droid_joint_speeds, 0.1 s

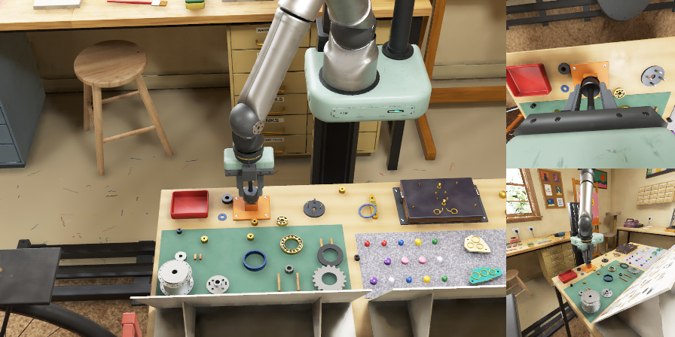R joints 23 33 -16 113 15 36 -48, 419 -275 64, 0 0 -100, 0 100 0, 33. Torso joints 532. Base. Camera 1534 -255 1266, -70 -1 -71, 2 100 -3

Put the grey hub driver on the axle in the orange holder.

[0.01, 0.01, 0.01, 0.00, 0.01, -0.02, -0.01, 0.61, -0.001, 0.000, 0.000, 0.00]
